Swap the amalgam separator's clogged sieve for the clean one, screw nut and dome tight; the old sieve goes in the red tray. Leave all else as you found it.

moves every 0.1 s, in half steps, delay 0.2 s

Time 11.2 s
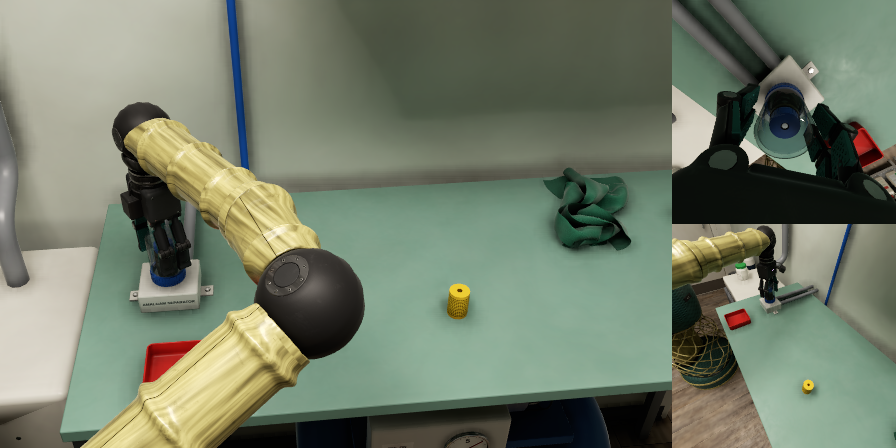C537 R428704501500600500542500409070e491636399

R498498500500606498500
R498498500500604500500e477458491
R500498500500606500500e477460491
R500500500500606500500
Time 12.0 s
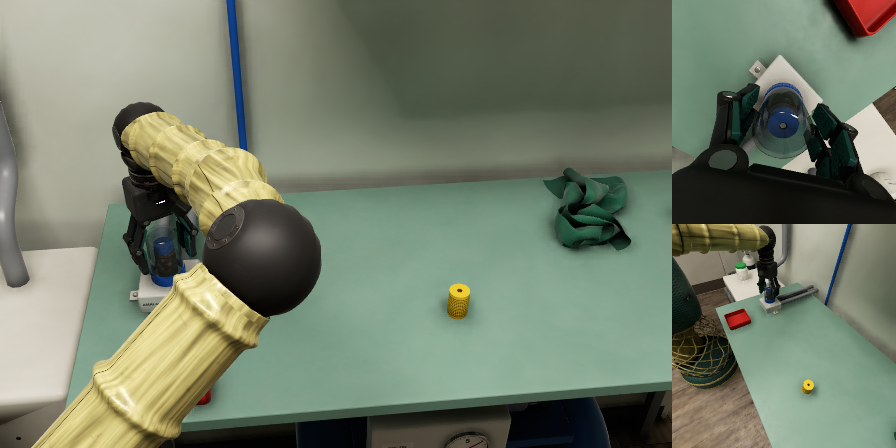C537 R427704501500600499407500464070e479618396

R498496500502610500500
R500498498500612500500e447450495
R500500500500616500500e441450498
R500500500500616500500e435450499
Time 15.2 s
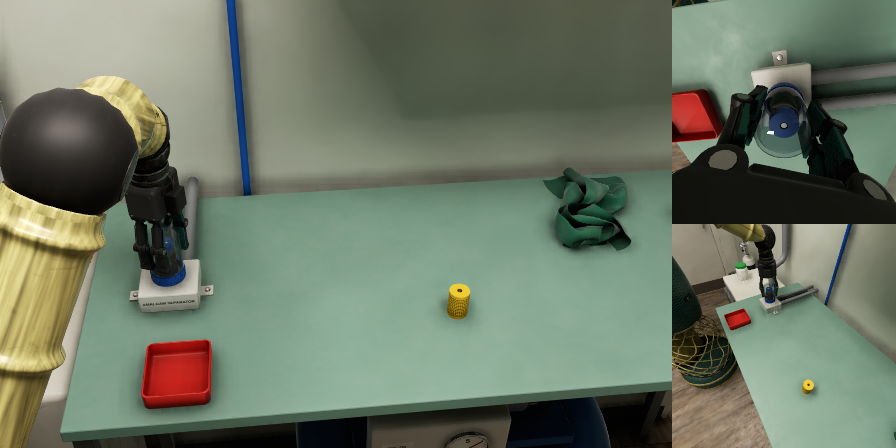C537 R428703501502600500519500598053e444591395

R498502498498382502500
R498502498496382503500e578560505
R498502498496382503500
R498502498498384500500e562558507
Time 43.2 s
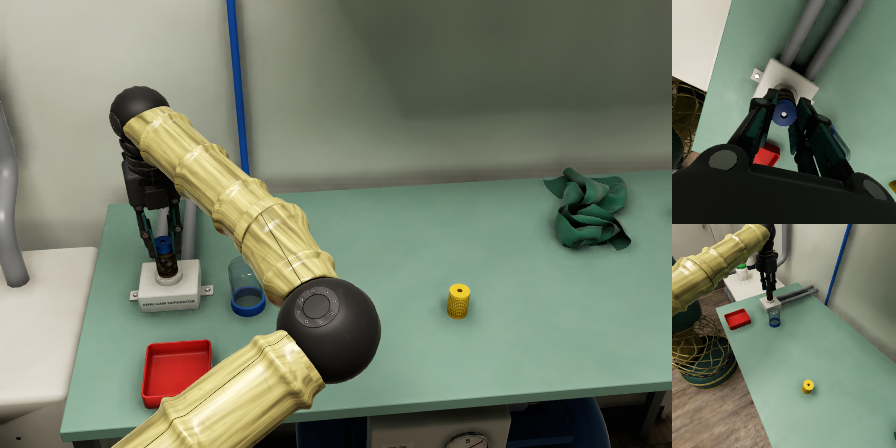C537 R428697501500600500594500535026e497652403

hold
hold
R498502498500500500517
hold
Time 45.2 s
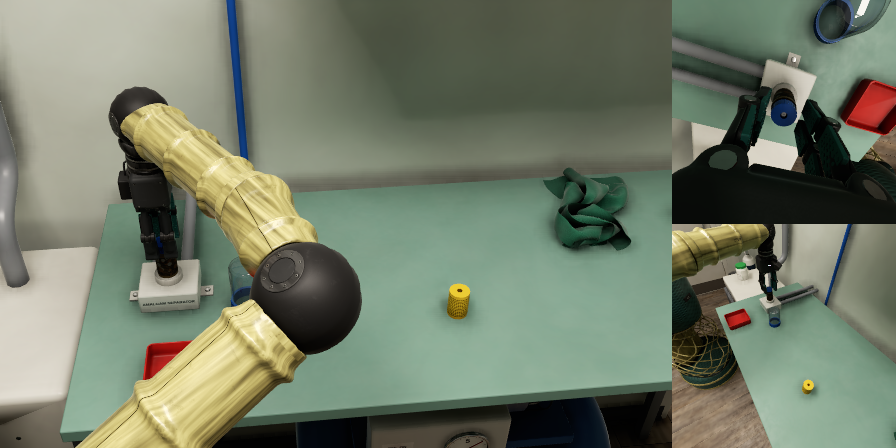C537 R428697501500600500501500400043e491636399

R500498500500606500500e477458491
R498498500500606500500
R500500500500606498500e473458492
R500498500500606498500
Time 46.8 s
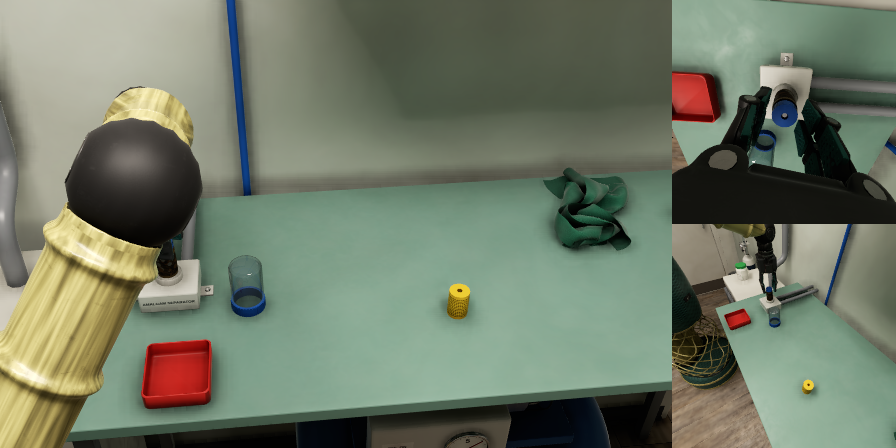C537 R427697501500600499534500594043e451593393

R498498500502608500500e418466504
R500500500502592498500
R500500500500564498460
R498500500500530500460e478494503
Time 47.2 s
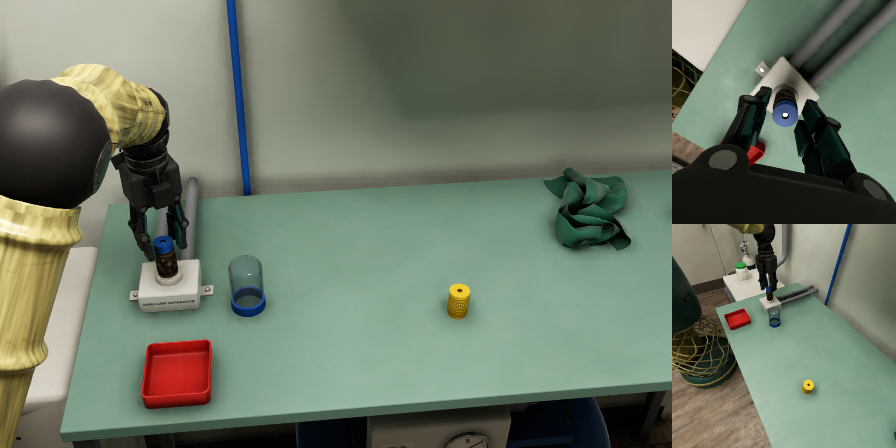C537 R427697501500600500592500540043e432585394

R502500500500508500463
hold
R498500498
hold
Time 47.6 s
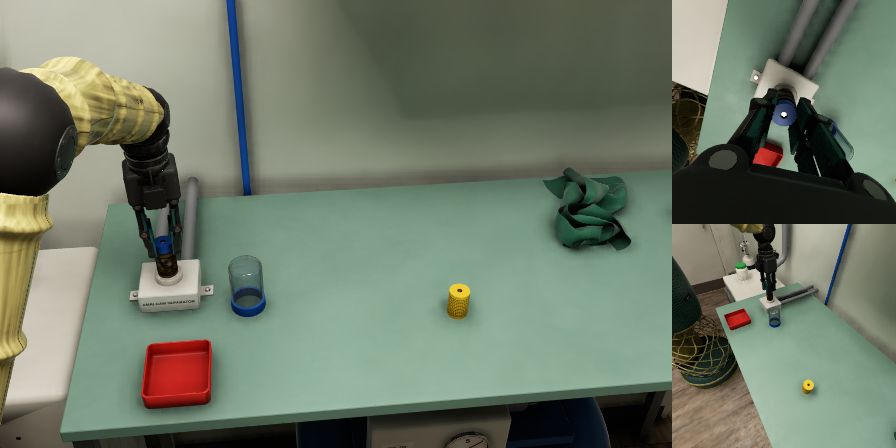C537 R428697501500600500596500527026e428584394

hold
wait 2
R498500498500466500500e498500500
R498500498500432500500
R498500498498406500500
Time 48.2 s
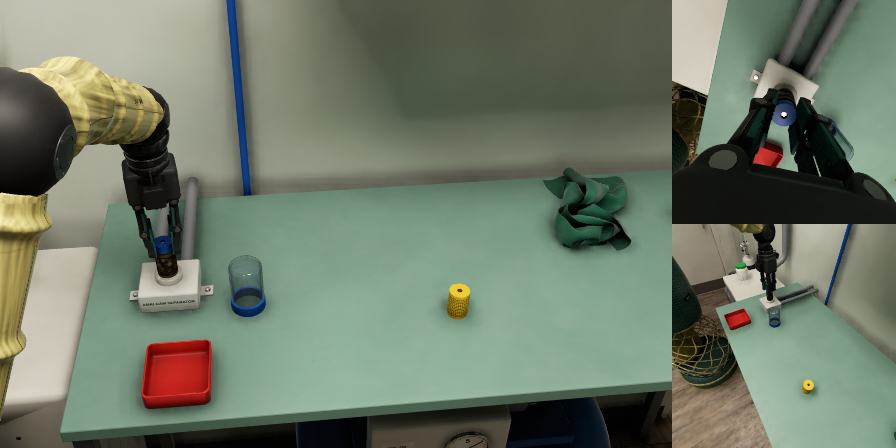C537 R428697501500600500595500530026e428584394

R498500498498388500500e592532491
R498500498498382502500
R498500498498380502500e598546496
R498500498498380502500
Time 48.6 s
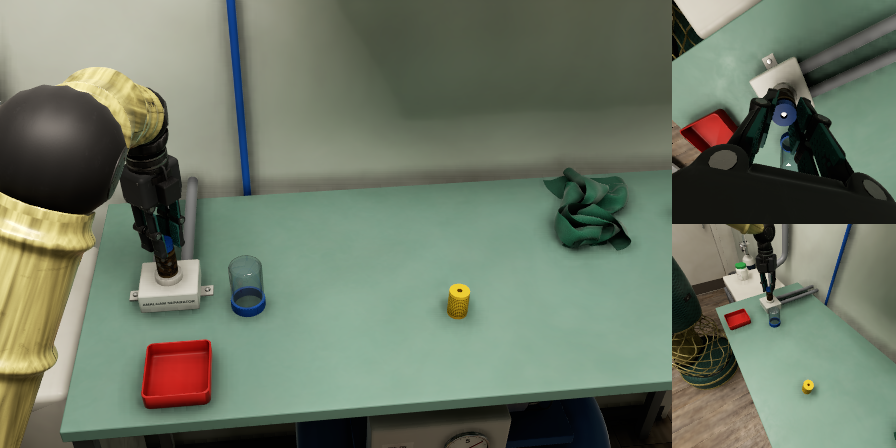C537 R428697501501600500541500591026e444590393

R498500498498382502500e589554501
R498500498498382502500
R498500498496382503500e576560505
R498500498498384500500
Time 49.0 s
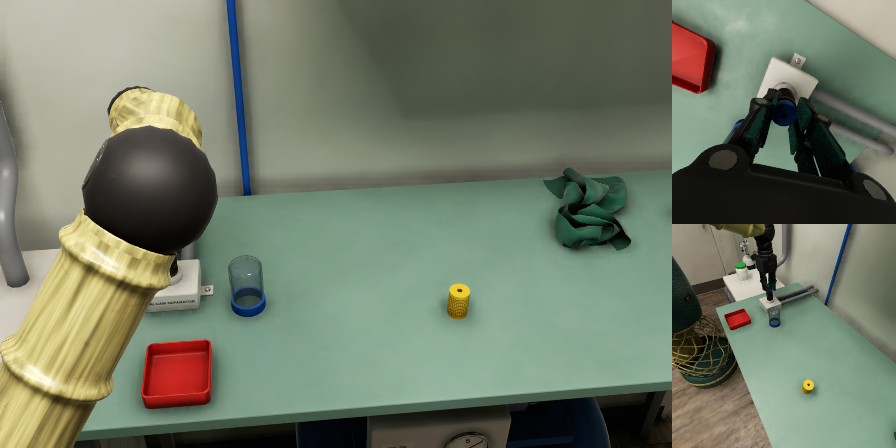C537 R428697501501600501465500594026e458597392

R498500498498386500500e562558509
R498500498498386500500
R498500498498388500500e548554511
R498502498498388500500
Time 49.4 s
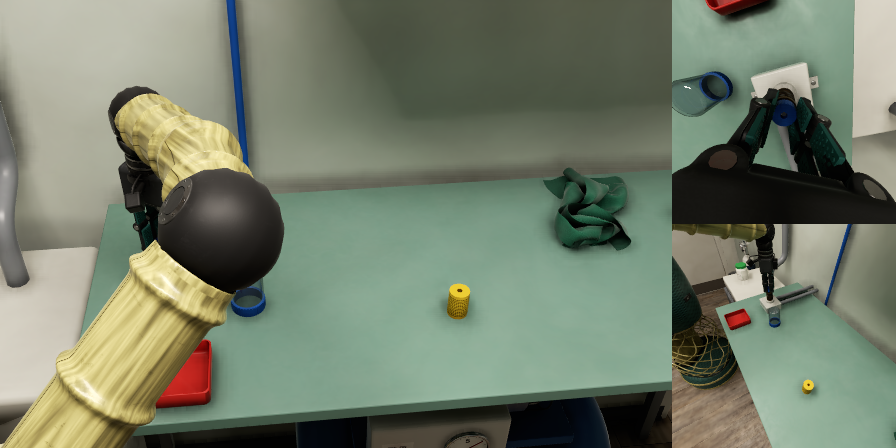C537 R428697501501600501406500533026e473609393

R498502498498388500500e538552513
R498502498498388500500
R498502498498390500500e532550512
R498502498498392500500
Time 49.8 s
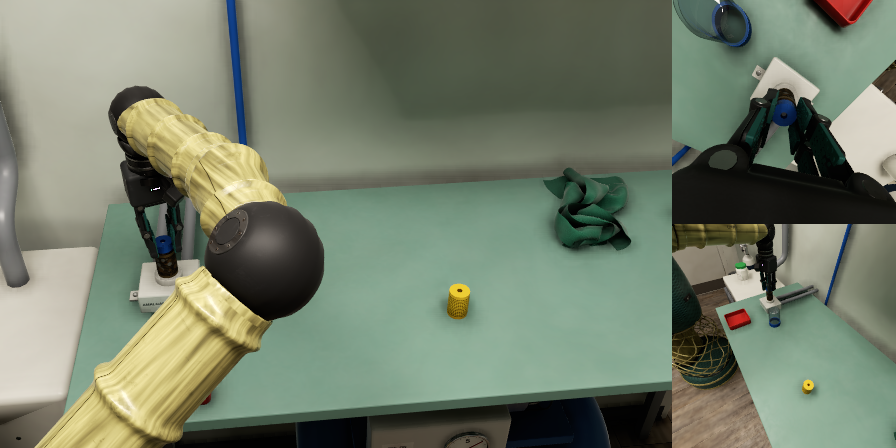C537 R428697501500600500419500442026e484622396

R498502498498392500500e526546512
R498502498498394500500
R498502498498394500500e524544511
R498502498498392500500
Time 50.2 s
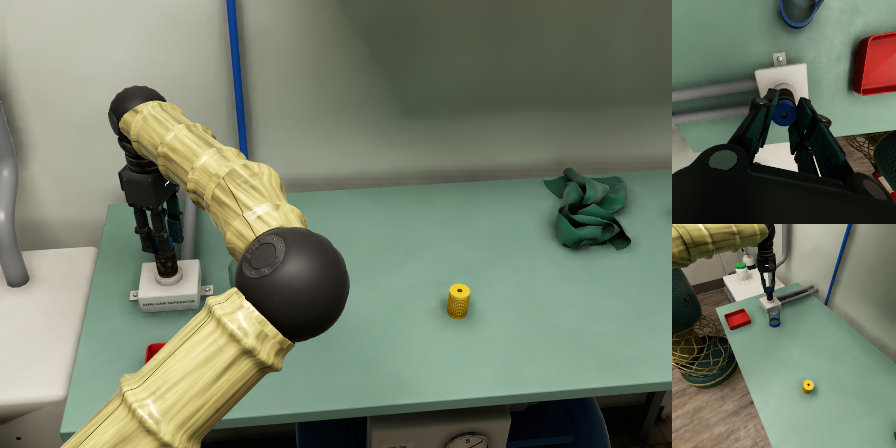C537 R428697501500600500486500401026e489631398

R498502498498392500500e518542512
R498502498498392500500
R498502498498392500500e516540510
R498502498498394500500e514540512
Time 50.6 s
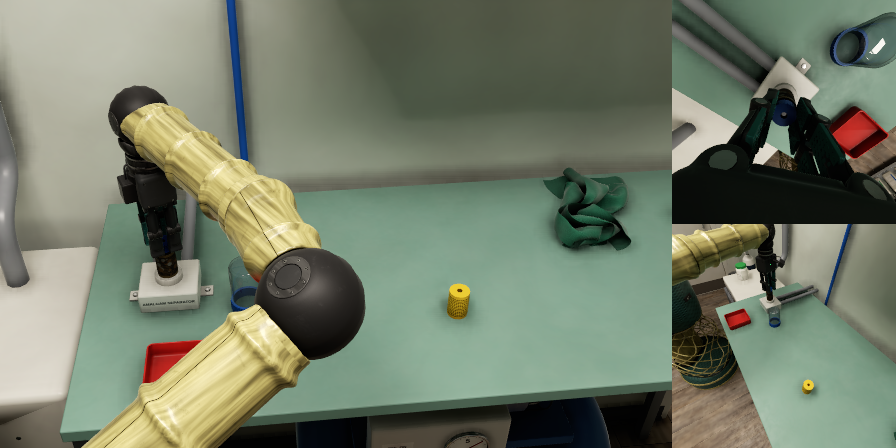C537 R428697501500600500554500416026e493638399

R498502498498394500500e512538512
R498502498498396500500
R498502498498402500500e508532511
R498502498498412498500
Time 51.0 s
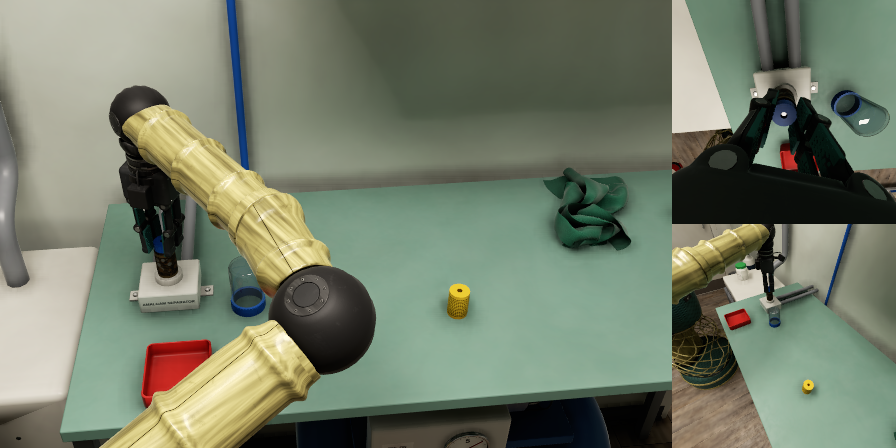C537 R428697501500600500598500481026e496646401

R498502498498436498500e505522507
R498502498500468500500
hold
hold
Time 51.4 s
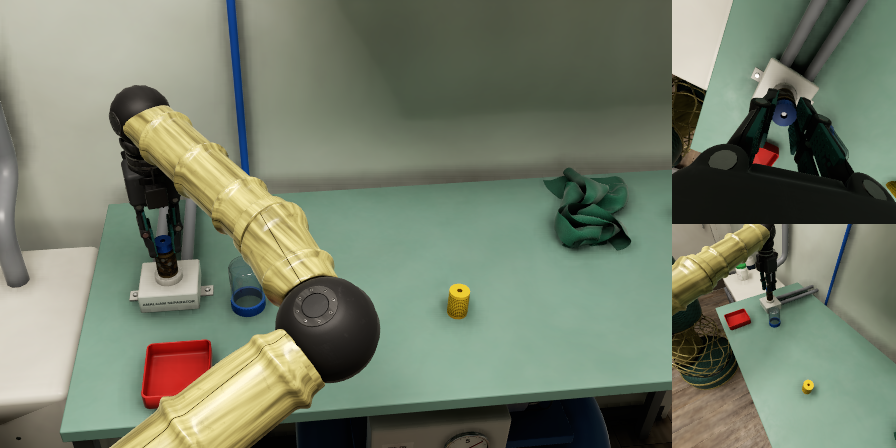C537 R428697501500600500593500536026e497652403

R498502498500500500517
hold
hold
hold
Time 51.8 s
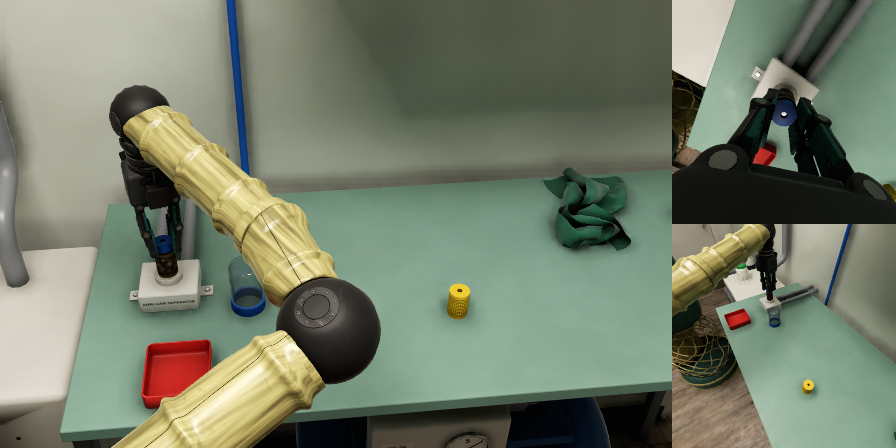C537 R427697501500600500593500537040e497652403

R500500500500504500500
R500500500500528500500
R500498500500560500500e493482497
R498498500500582500500
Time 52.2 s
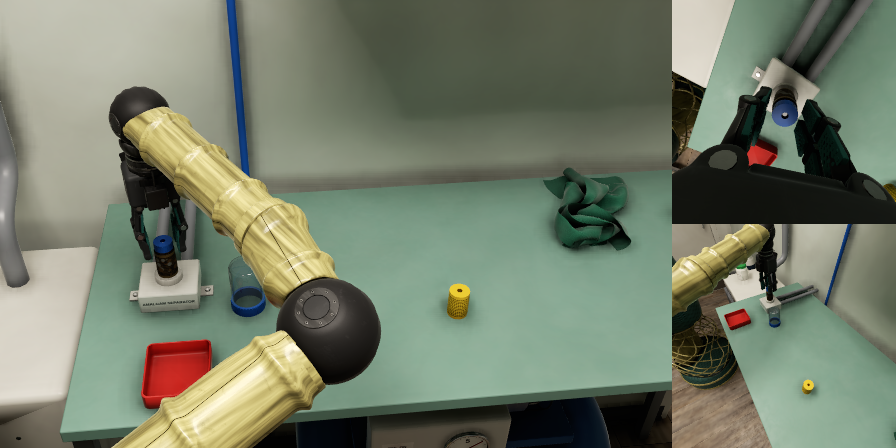C537 R428697501500600500596500529043e497651403

R498500500500594500500e491470493
R500498500500602500500e491470493
R500498500500606500500
R500500498500606500500e487466492
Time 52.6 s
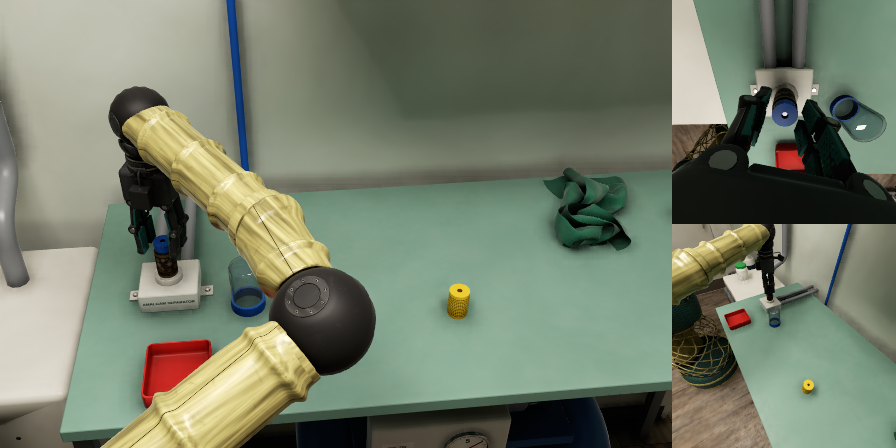C537 R427697501500600500592500461043e495645401

R498498500500606498500
R500498500500606500500e485466492
R500498500500606500500
R500500500500606500500e484466490
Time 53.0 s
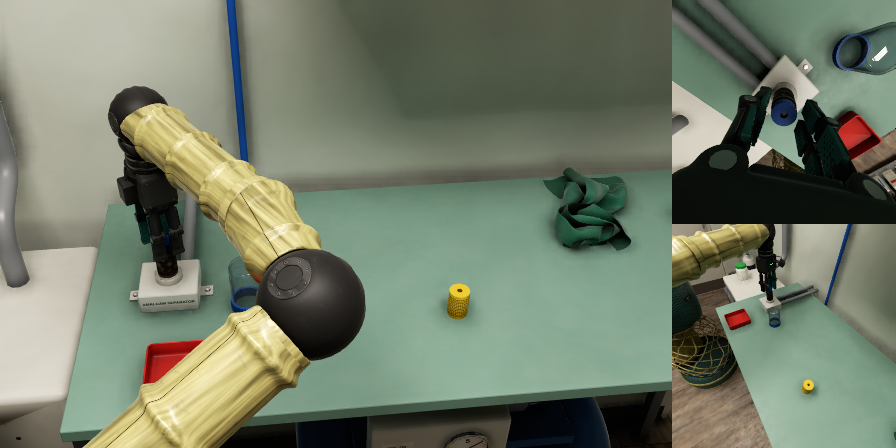C537 R427697501500600500544499410043e493639400

R498498500500606500500
R498500500500606500500e480462491
R500498500500606498500
R500498500500606498500e475458492
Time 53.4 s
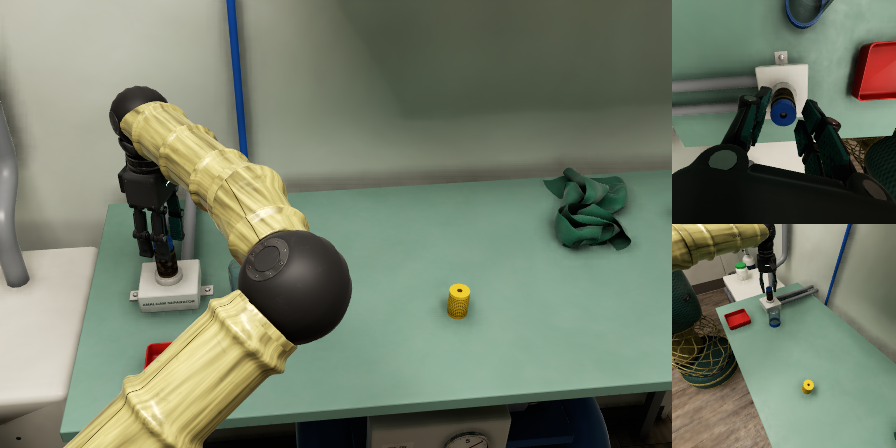C537 R427697501500600500465499406043e489631398

R500498500502606500500
R500500500502606500500e470458490
R500498498500606500500
R498498500500608500500e461454494
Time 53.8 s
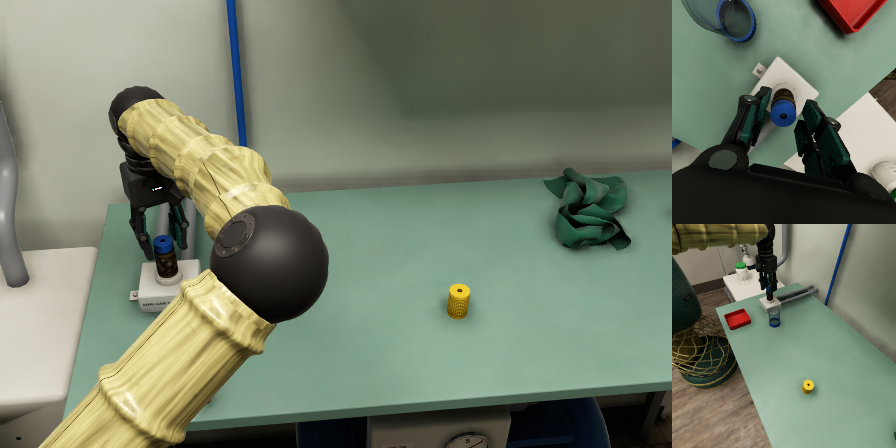C537 R428697501500600500408500461043e483621396

R498498500500610500500
R500500500500612500500e452450493
R500498500500612500500e451452495
R500498500500614500500
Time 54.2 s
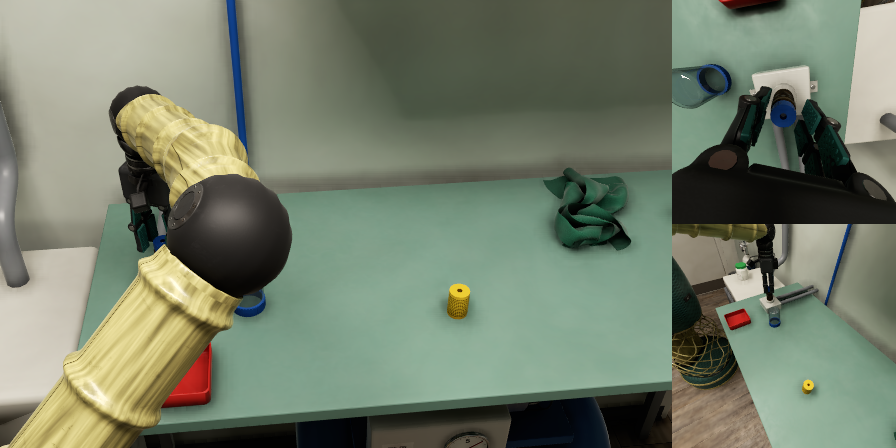C537 R427697501500600500414500552043e472608393

R498498500500614498500e435448495
R498498500500616498500
R500500500500616500500e425452499
R500498500502616500500e421454499
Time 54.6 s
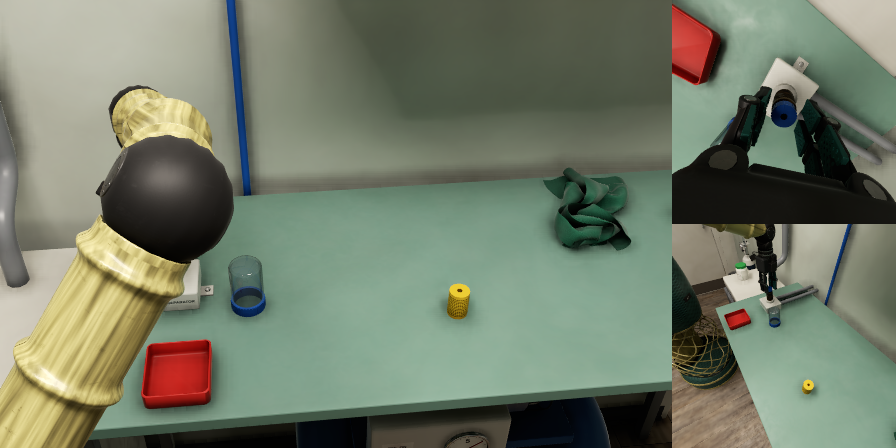C537 R427697501500600499485501599043e457597393

R500498498500616498500e415456502
R498498498500616500500
R498500500500610500500e408466507
R500498500500596498500e420476507
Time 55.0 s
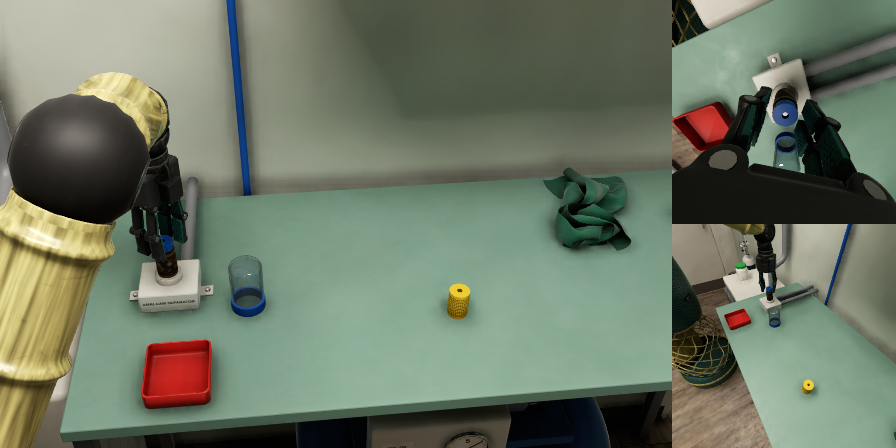C537 R427697501500600500568501573043e439587393

R500498500500572498460
R500500500500536500460
R500500500500510500460
R500500500500500500470
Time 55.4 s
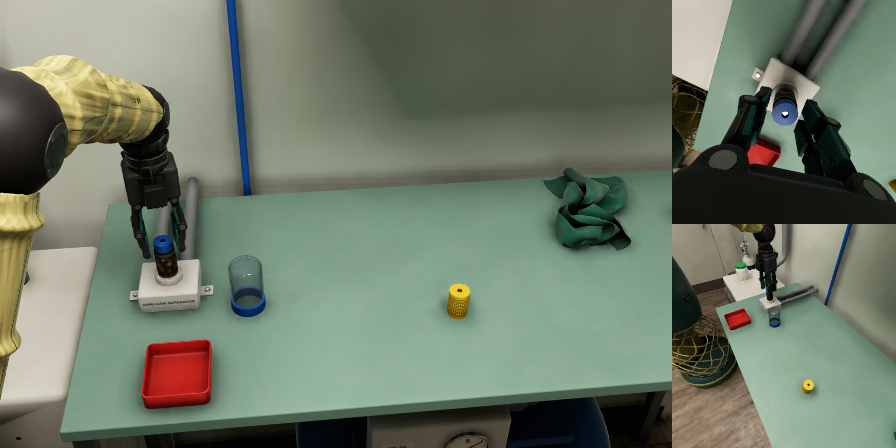C537 R427697501500600499596500529038e427584394

R498500498
hold
hold
hold
R498500498500468500500
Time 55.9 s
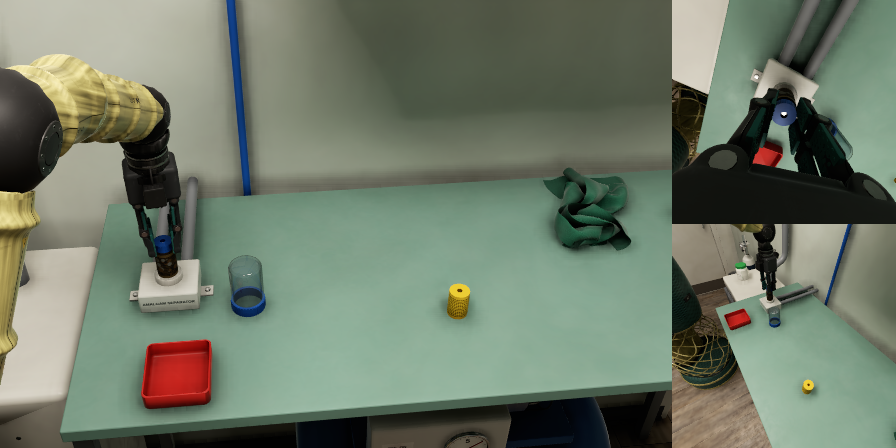C537 R428697501500600500596500527026e425584395

R498500498500432500500e560514493
R498500498500406500500
R498500498500390502500e596534490
R498500498500382502500e604544493
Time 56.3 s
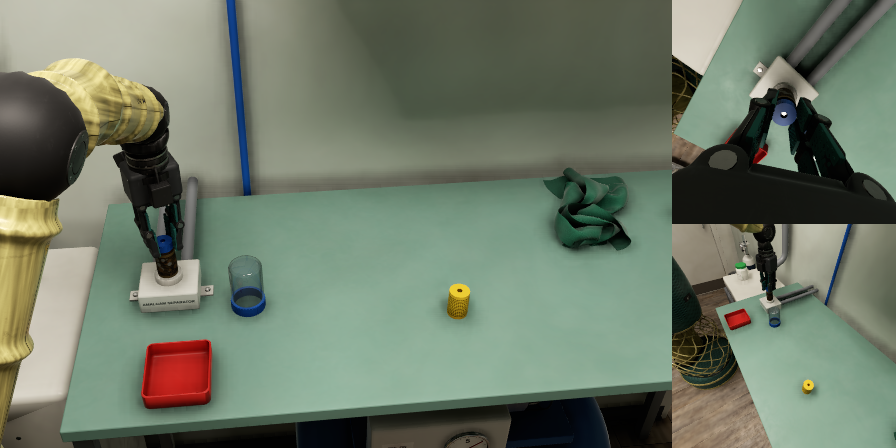C537 R428697501501600500576500565026e435586393

R498500498498380502500e598548496
R498500498498382502500e591552499
R498500498498382502500e587554500
R498500498498380502500
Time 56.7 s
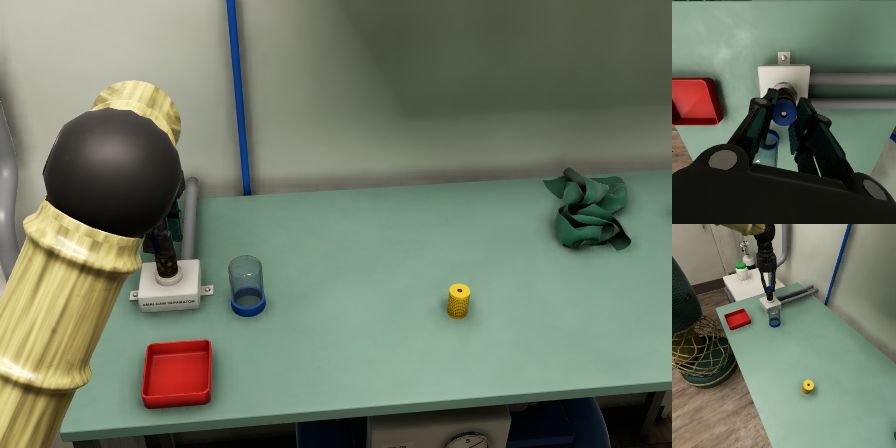C537 R428697501501600500498500600026e455595392

R498500498498380502500e574558506
R498500498498384500500e568560506
R498500498498386500500
R498500498498386500500e554554508
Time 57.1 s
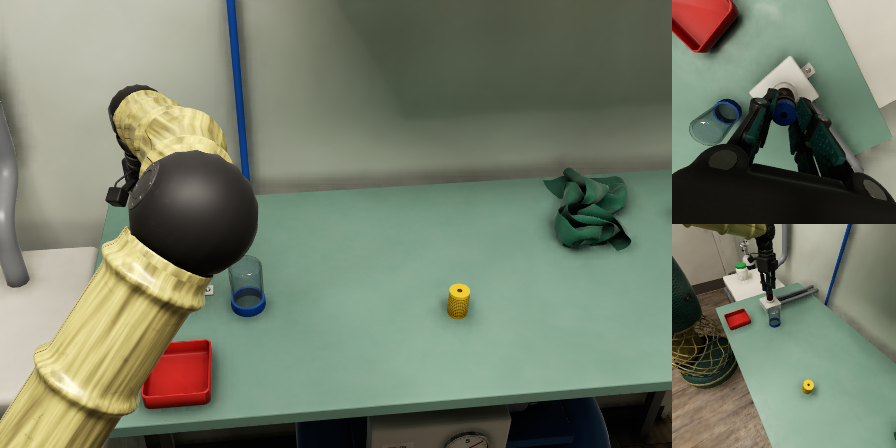C537 R428696501501600500428500569026e467604393

R498500498498386500500
R498500498498388500500e544552510
R498498498498392500500
R498498498498392500500e534550509
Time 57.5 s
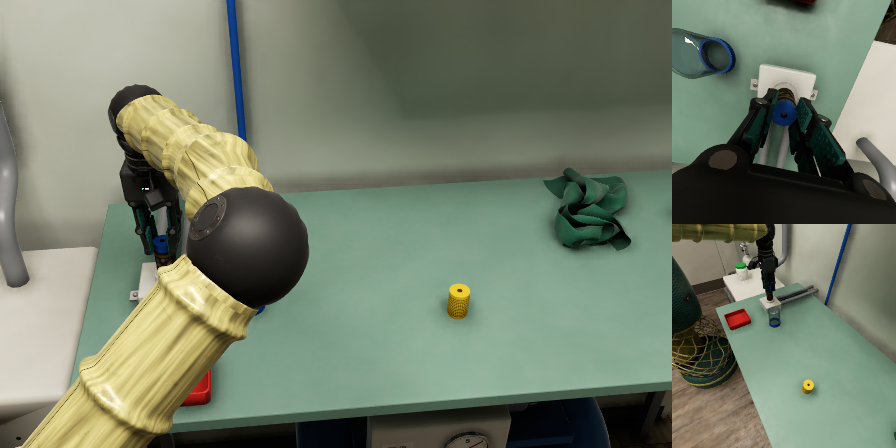C537 R428696501501600500402501481026e481618395

R498498498498390500500
R498498498498390502500e530546510
R498498498498392502500e530546510
R498498498498394500500e526546510
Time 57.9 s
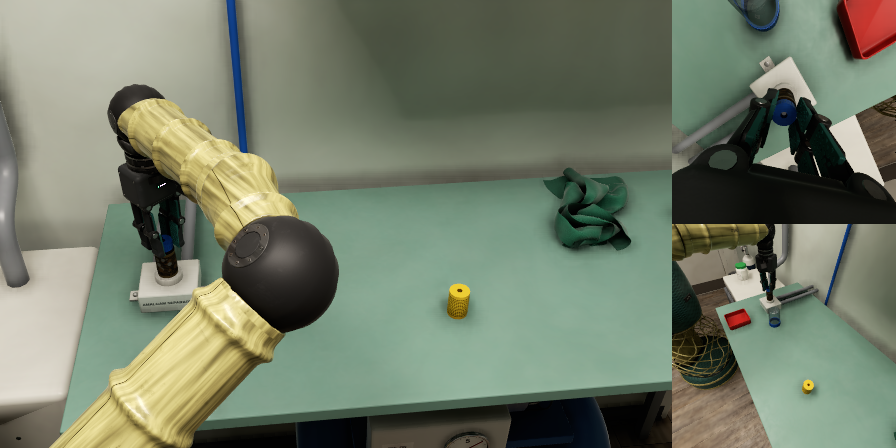C537 R428696501501600500439500421026e485625396

R498498498498394500500
R498498498498392502500e520540509
R498498498498392500500e520542509
R498498498498392500500
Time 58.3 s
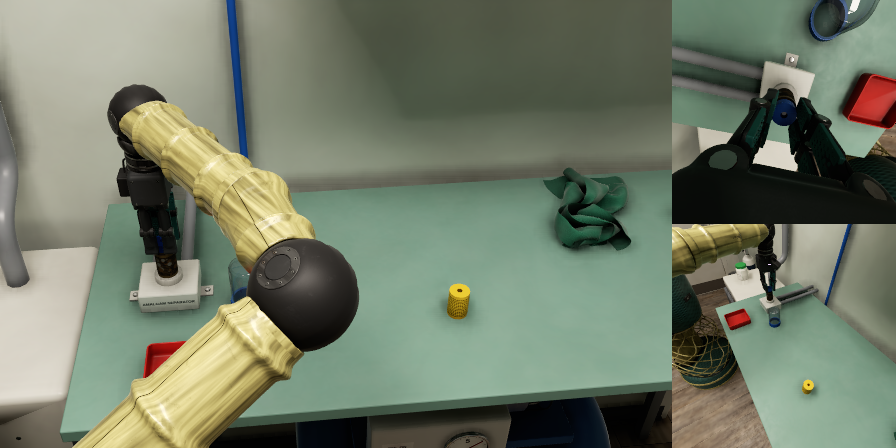C537 R428696501501600500514500401026e491634398

R498498498498392500500e514538510
R498498498498394500500
R498498498498394500500e512538512
R498498498498396500500
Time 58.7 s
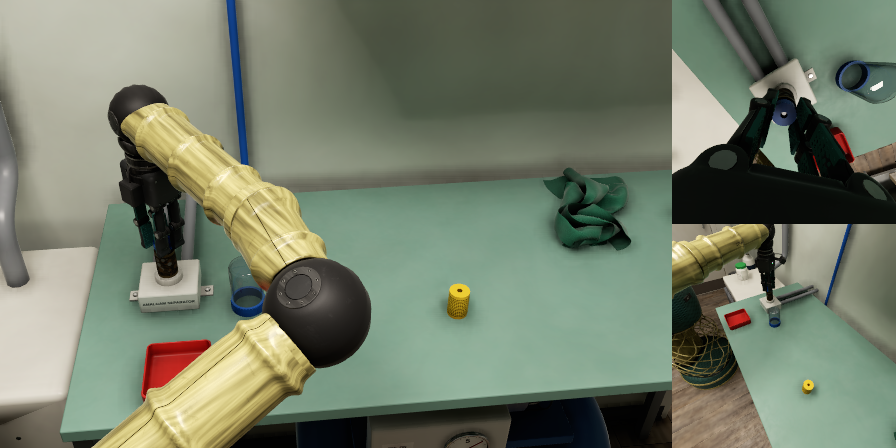C537 R428696501500600501582500443026e494643400

R498496498498402500500e508530511
R498496498498412500500
R498498498498434500500e503520508
R498500498500466500500
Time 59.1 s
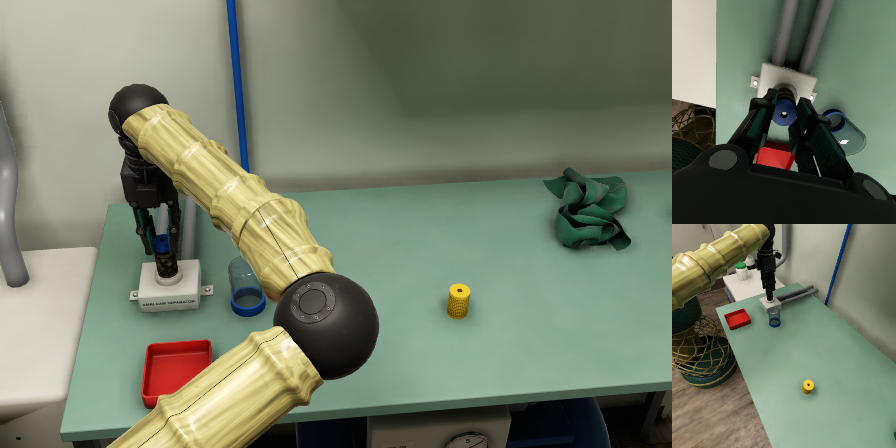C537 R428696501500600500599500516026e497650402

hold
hold
R500480500498508500500
R502458502498516500500
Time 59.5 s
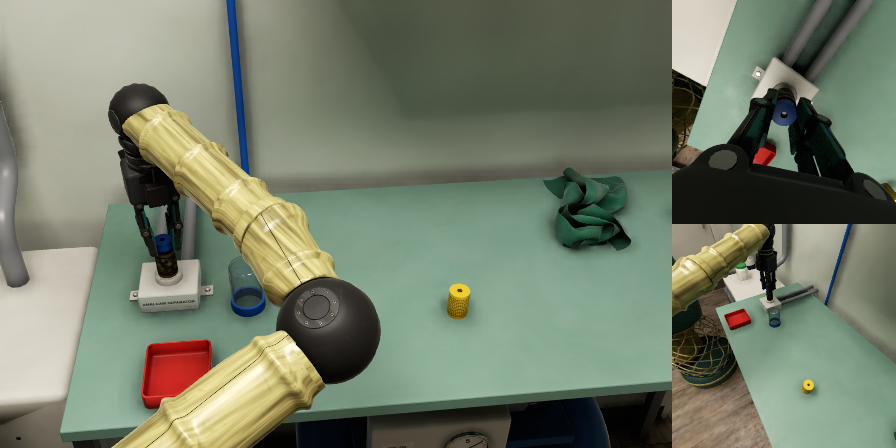C537 R428696501500600500593500538026e497652403

R509444509500526500500e490472497
R520446515502534500500e490474499
R536472527500536498500e492486501
R548504536500536498500e495500507
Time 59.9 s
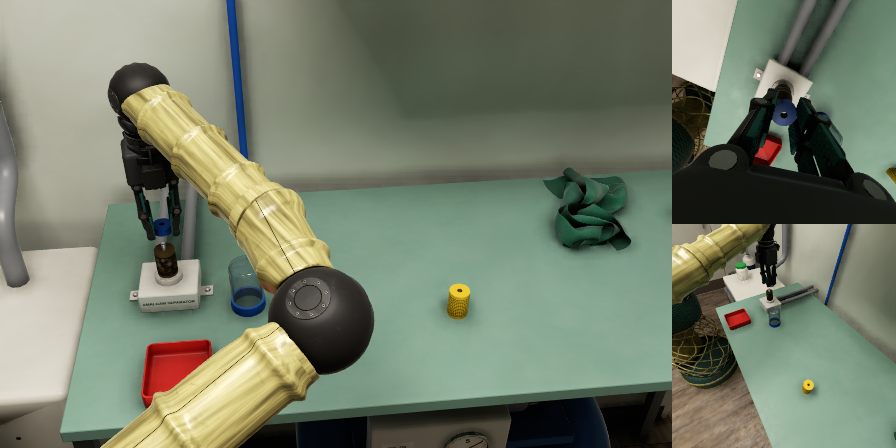C537 R430685503500600500598500521026e495647403

R555538545500534500500e501514508
R559560546502532500500e506526511
R554574541502532498500e508534511
R548584536502532498500e510538511
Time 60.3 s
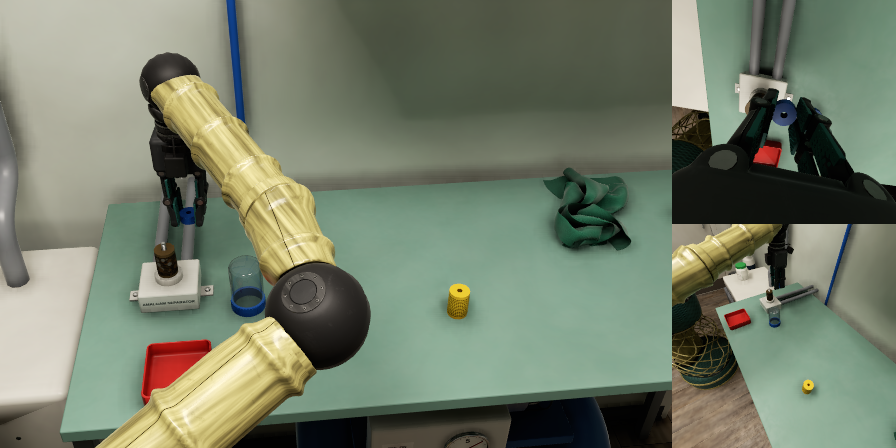C537 R442691512500600499600500495026e495649405

R536590529502532500500e510538511
R527594522502532500500e509538509
R518586512502528498500e509536507
R508574503500522498500
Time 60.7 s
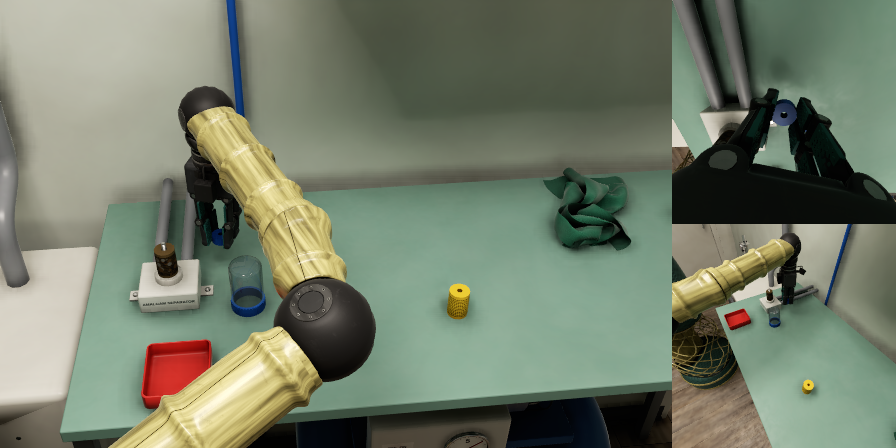C537 R450708518500600499596500473026e496656407

R500552500500514500500
R498532500
R500514500
hold
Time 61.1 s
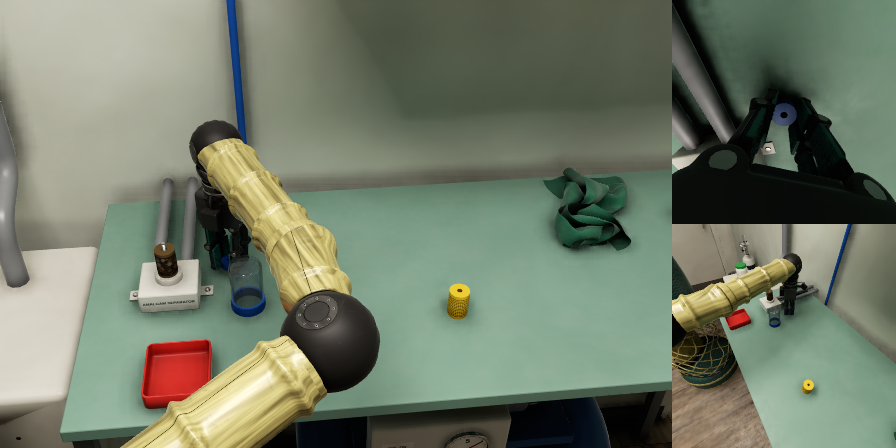C537 R451723519500600499591499460026e498662408

R500506500500500500500
hold
R500506500500500500522
hold
hold
